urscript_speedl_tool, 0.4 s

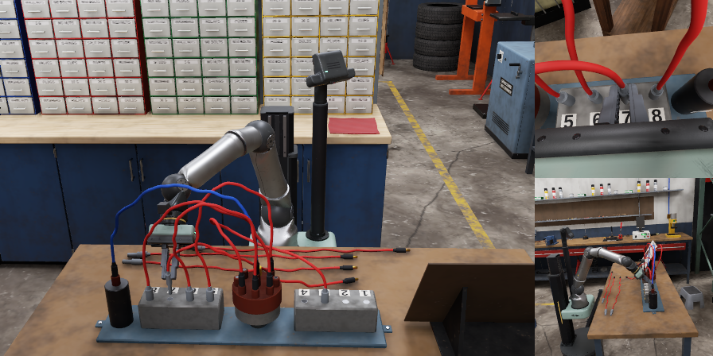R -252 769 1162, -3 71 -71, -100 0 4, 12. Base. Camera 917, -1 41 91, 100 2 0

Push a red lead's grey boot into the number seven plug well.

speedl(in_tool([0.006, 0.000, 0.017, 0.00, 0.00, 0.00]), a=5)
rq_move(254)
set_base([0.000, 0.000, 0.000])
